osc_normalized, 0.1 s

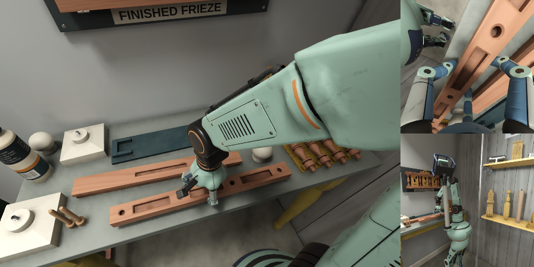R 273 99 29, 0 1 -100, 100 -1 0, 74, tips 0 -31 149, 44 28 147, -44 28 147. Base. Head -17 49. Camera 45 188 560, 63 -19 -75, -29 -96 0

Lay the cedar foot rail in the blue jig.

[0.006, -0.002, 0.138, 0.000, 0.000, 0.000, 0.16, 0.000, 0.000, 0.000, 0.000, 0.000, 0.000, 0.000, 0.000, 0.000, 0.000, 0.000, 0.000, 0.000, 0.000]
